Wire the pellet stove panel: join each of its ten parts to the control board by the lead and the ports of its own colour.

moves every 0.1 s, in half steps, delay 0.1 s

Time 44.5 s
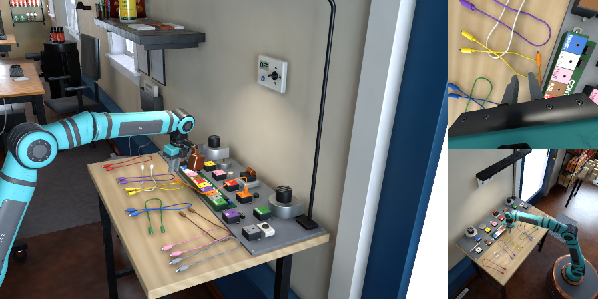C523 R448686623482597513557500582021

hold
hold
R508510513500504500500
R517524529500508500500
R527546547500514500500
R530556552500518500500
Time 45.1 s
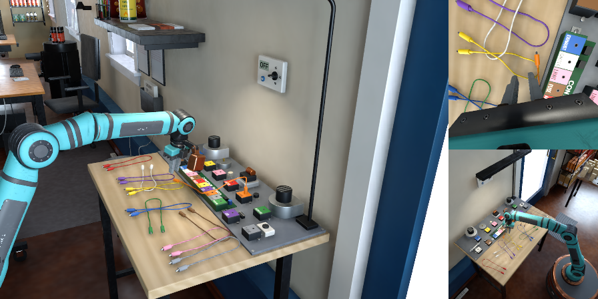C523 R449688625482597513558500581021

R522554540
R510538524
R500518510
hold
R498500500
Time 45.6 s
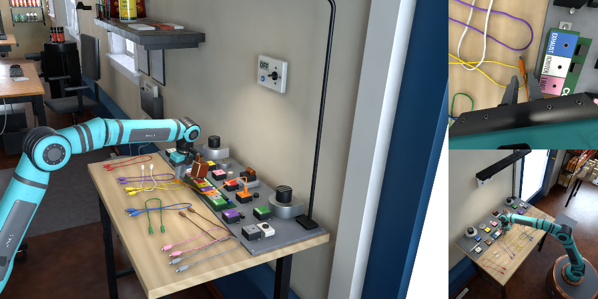C523 R454698633483597515565500576021

hold
hold
R488504508502502500500
R479512517504504503500
R474522520504504503500
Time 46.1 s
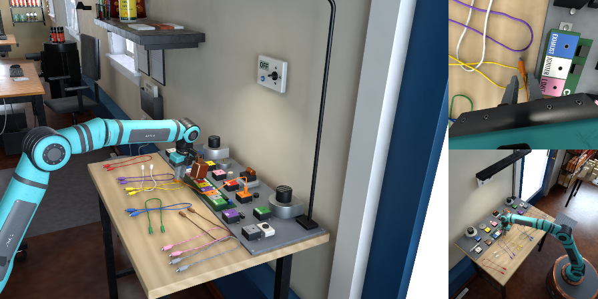C523 R453699634483597515565500576021

R479528517504504503500
R486524510
R493518505502502502500
hold
R498504500
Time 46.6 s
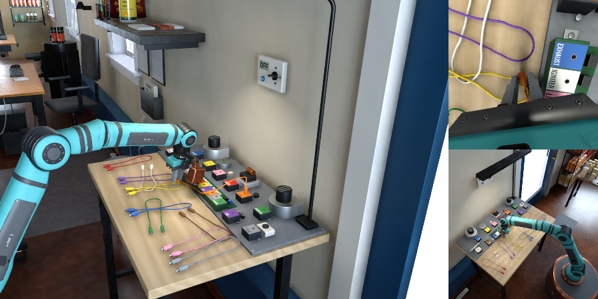C523 R450704637481597518567500575021

hold
R498498498500500500479
hold
hold
R498498500
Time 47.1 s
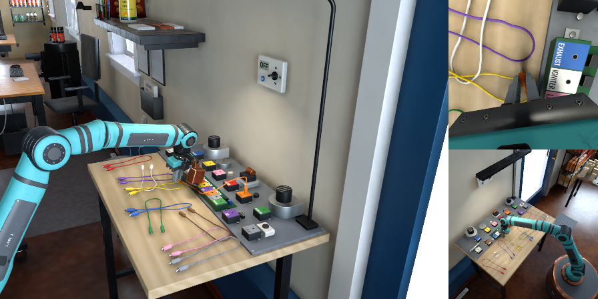C523 R450704637481597518567500574013

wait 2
R503476496
R510454491498500498500
R521420483493496491500
R529396474487492484500
R536372466478488472500
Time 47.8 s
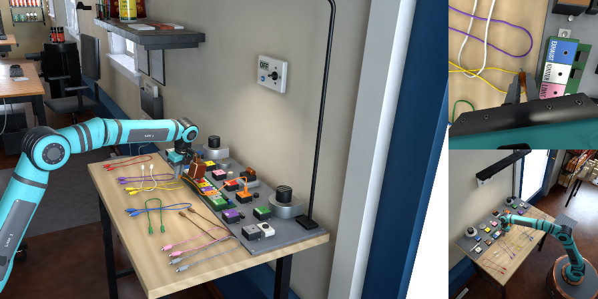C523 R452696635483597515566500575012

R541358458473484465500
R546350455470482459500
R549348451469482456500
R551350450469482454500
R555354448469482452500
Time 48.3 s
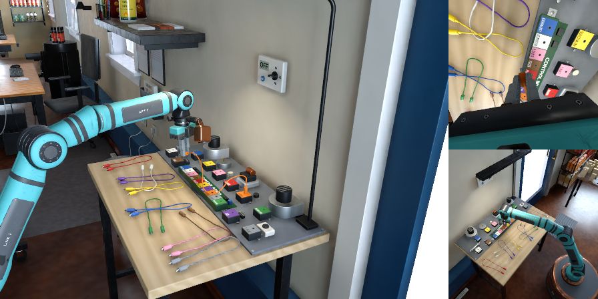C523 R462666626509599495556499583012

R566358448471482453500
R578366446474482451500
R598388446474482451500
R618416447476482449500
R634466453476480449500
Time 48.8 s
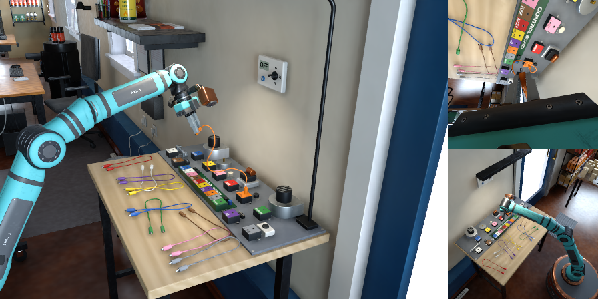C523 R476640616541589480545499589012

R638514460478480448500
R617568469480480448500
R587604476482482448500
R544630479484486451500
R508640477486490453500
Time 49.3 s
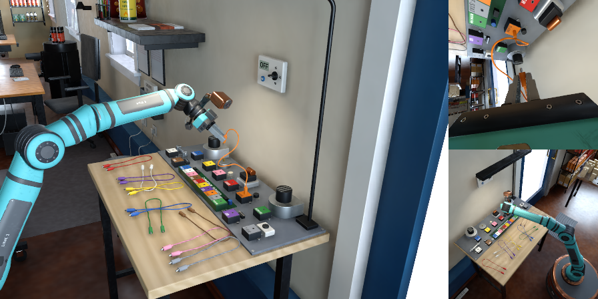C523 R503647607575561474532500595012

R471640469489494460500
R445632462491498470500
R436608461495500483500
R439582465497500493500
R454552474
